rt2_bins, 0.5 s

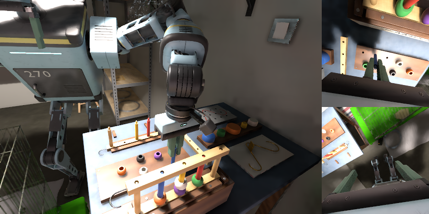R 362 47 1080, 0 0 -100, 0 -100 0, 110. L 555 456 831, 0 0 -100, 28 -96 0, 10. Base. Camera 867 341 1153, -85 19 -48, 18 98 5

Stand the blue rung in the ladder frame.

0 128 128 128 128 128 128 0 126 124 148 128 128 128 235 128 128 128
